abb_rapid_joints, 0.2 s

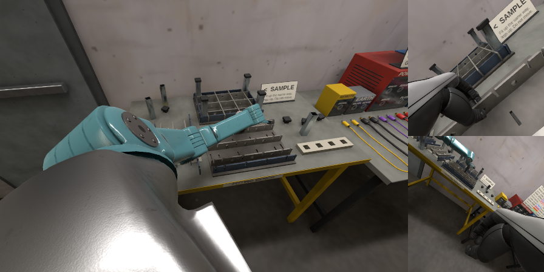R joints 106 72 -110 100 117 -51 -43, 462 -318 225, 0 1 -100, 50 87 1, 13, tips 15 33 124, 21 61 125, 5 60 125. L joints 35 32 -13 64 -7 -75 74, 538 543 44, 7 10 -99, -30 -95 -12, 13, tips 15 -33 124, 21 -61 125, 4 -61 125. Torso joints 397. Base. Head 62 44. Camera 80 72 607, 34 63 -70, 88 -48 0
T_ROB_R: MoveAbsJ [106.2,71.5,-110.4,99.9,117.3,-50.8,-43.2], vmax, fine, tool0;
T_ROB_R: g_MoveTo 13.2;
T_ROB_R: Set_thumb [15.3,32.5,124.4];
T_ROB_R: Set_index [20.9,61.2,125.3];
T_ROB_R: Set_middle [4.7,60.3,125.0];
T_ROB_L: MoveAbsJ [34.7,31.8,-12.5,63.7,-7.2,-75.4,73.8], vmax, fine, tool0;
T_ROB_L: g_MoveTo 13.0;
T_ROB_L: Set_thumb [14.8,-33.1,124.5];
T_ROB_L: Set_index [20.7,-61.0,125.4];
T_ROB_L: Set_middle [3.7,-61.3,125.2];
Set_torso [396.5];
Set_base [0.0,0.0,0.0];
Set_head [61.6,44.1];

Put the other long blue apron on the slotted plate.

T_ROB_R: g_MoveTo 12.7;
T_ROB_R: Set_thumb [14.5,32.8,124.5];
T_ROB_R: Set_index [20.2,60.6,125.3];
T_ROB_L: MoveAbsJ [34.7,32.1,-12.2,65.1,-6.9,-76.6,73.3], vmax, fine, tool0;
T_ROB_L: g_MoveTo 13.2;
T_ROB_L: Set_thumb [14.4,-32.5,124.5];
T_ROB_L: Set_index [20.7,-60.9,125.4];
T_ROB_L: Set_middle [3.7,-61.1,125.3];
Set_base [0.0,0.1,0.0];
